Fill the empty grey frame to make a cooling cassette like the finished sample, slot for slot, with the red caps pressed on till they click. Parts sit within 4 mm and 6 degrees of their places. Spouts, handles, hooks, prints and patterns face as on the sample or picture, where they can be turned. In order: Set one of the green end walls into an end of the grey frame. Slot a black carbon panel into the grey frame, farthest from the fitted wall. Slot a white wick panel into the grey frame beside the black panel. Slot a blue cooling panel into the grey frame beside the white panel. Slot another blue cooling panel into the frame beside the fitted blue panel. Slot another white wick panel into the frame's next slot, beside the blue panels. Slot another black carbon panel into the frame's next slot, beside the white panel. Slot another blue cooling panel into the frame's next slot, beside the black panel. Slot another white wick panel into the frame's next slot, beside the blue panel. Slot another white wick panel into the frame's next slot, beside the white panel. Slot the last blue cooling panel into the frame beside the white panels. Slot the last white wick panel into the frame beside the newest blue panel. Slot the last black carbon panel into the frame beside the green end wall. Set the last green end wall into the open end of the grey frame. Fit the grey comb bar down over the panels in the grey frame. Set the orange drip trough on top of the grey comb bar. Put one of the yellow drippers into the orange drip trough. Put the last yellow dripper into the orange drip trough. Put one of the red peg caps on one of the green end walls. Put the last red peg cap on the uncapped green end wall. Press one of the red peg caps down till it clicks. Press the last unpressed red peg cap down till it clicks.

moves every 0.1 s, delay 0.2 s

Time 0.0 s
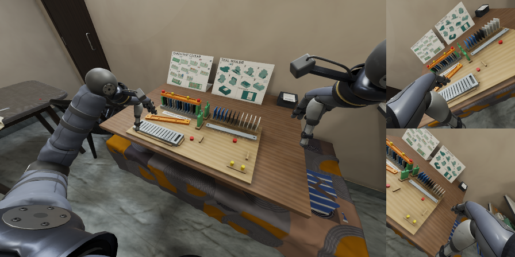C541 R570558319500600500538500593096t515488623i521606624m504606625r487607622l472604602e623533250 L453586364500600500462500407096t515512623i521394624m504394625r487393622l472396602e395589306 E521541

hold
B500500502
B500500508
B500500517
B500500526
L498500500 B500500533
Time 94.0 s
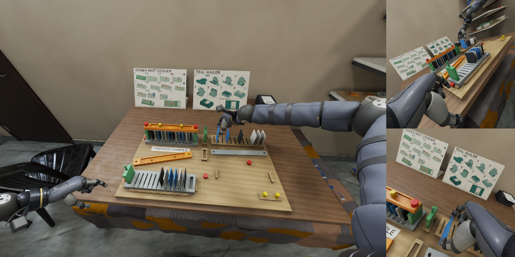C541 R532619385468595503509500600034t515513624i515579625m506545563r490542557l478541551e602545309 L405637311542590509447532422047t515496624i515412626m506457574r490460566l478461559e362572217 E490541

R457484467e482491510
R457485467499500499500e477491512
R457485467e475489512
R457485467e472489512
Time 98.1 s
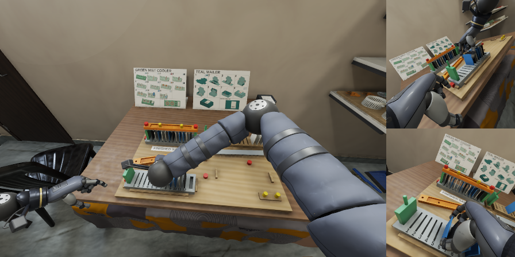C541 R461631331471596503509499600034t516513625i515579625m506545563r490543556l478542551e545554325 L405636311542590509447532422047t515496624i515412626m506457574r490460566l478461559e362572217 E490541

Rt500499500i500501500
Rt501498500i500502500
Rt500497500i500503500
Rt500494500i500506500m500500502r500499501l500499501
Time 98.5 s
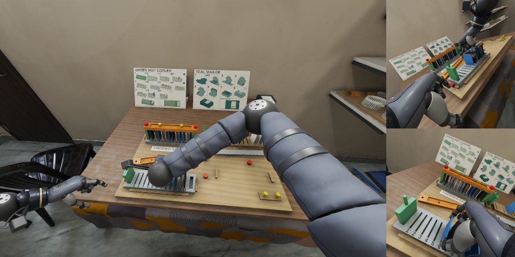C541 R461631331471596503509499600036t515512624i515580626m506545563r490543556l478542551e545554325 L405636311542590509447532422047t515496624i515412626m506457574r490460566l478461559e362572217 E490541

Rt500494500i500507500m500499506r500500503
Rt500496500m500498507r500499504l500499504
Rm500499507r500498507l501497505
Rm500500505l501499506
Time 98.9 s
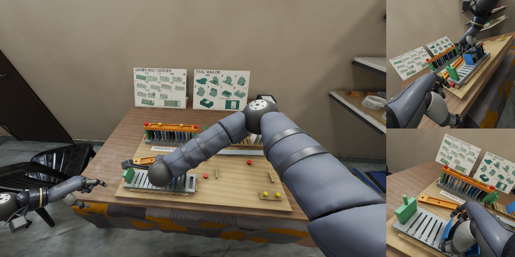C541 R461631331471596503509499600044t516507625i515586626m506544565r490542557l478541551e545554325 L405636311542590509447532422047t515496624i515412626m506457574r490460566l478461559e362572217 E490541

R500496500m500500504r500499504
R500488500r500500502l500501503
R504479502r500500502l500500502e506484501 Le500499500
R513472506e517479501
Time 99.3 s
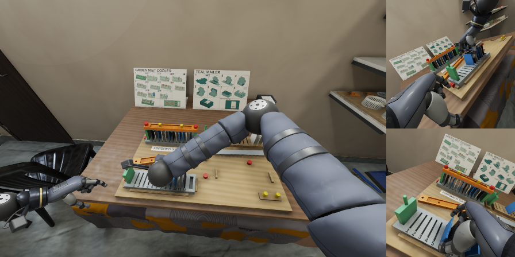C541 R461631331471596503509499600046t516505624i515589625m506543573r490540564l479539558e545554325 L405636311542590509447532422047t515496624i515412626m506457574r490460566l478461559e362572217 E490541

R525473511e531479501
R538485518e544485500
R547496523e551492497
R550500524e552495493
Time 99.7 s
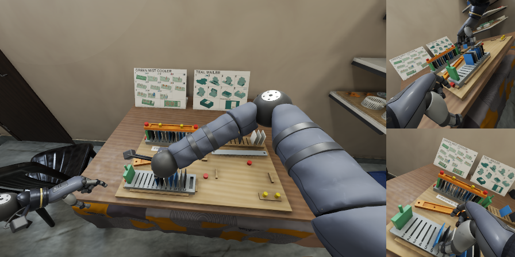C541 R467621334471596503509499600046t516505624i515589625m506543574r490540566l478539559e552547326 L405637311542590509447532422047t515496624i515412626m506457574r490460566l478461559e362572218 E490541

R550501524e552494490
R548500524e550495487
R549500524500500501500e548497483
R550501524e547499480
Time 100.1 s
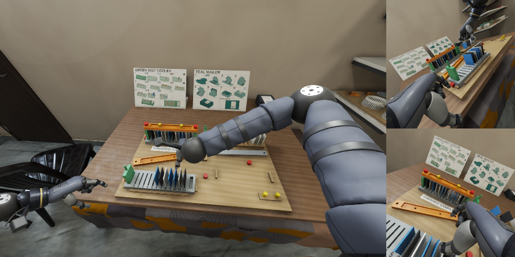C541 R487620343470595503509499600046t516505624i515589625m506543574r490540566l478539559e574544322 L405637311542590509447532422047t515496624i515412626m506457574r490460566l478461559e362572217 E490541

R549499524e544498478
R549500524e539498477
R549500524e536499476
R549500525500501500500e533500476
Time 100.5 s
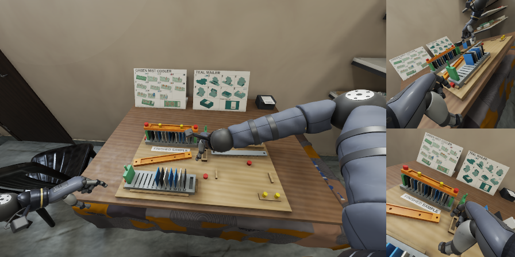C541 R508621353469595503509500600046t516505624i515589625m506543574r490540566l478539559e594543314 L405637311542590509447532422047t515496624i515412626m506457574r490460566l478461559e362572218 E490541

R549500524e532507475
R549500524
R549500524
R549500524e519507480
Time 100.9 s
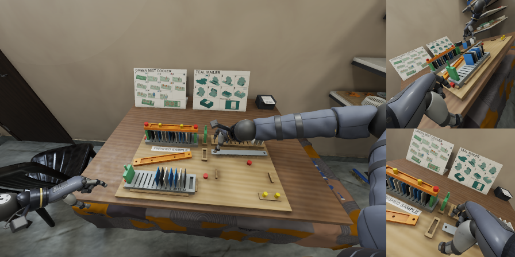C541 R530620364469595503509500600046t516505624i515589625m506543574r490540566l478539559e609544303 L405637311542590509447532422047t515496624i515412626m506457574r490460566l478461559e362572218 E490541

R549500524500500501500e517507481
R549500524
R549499525
R549500524e507507492
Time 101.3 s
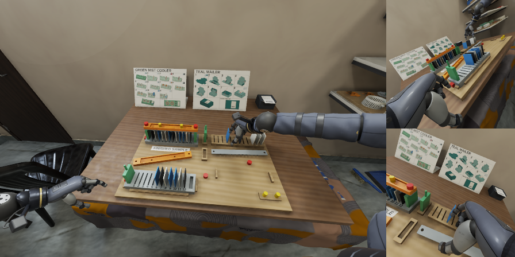C541 R551620373469595503509500600046t516505624i515589625m506543574r490540566l478539559e618546294 L405636311542590509447532422047t515496624i515412626m506457574r490460566l478461559e362572218 E490541

R549501524
R549503524
R544507521501500500500
R532518515
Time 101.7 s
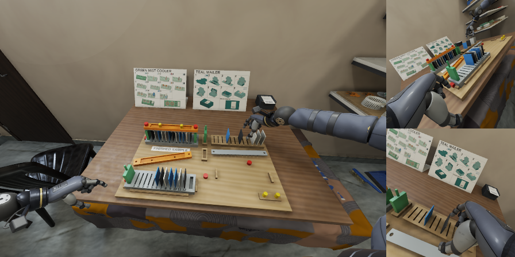C541 R572620384468595503510500600046t516505624i515589625m506543574r490540566l478539559e621549290 L405637311542590509447532422047t515496624i515412626m506457574r490460566l478461559e362572218 E490541

R519527509
R507526504500500500500
R501518501
R500509500
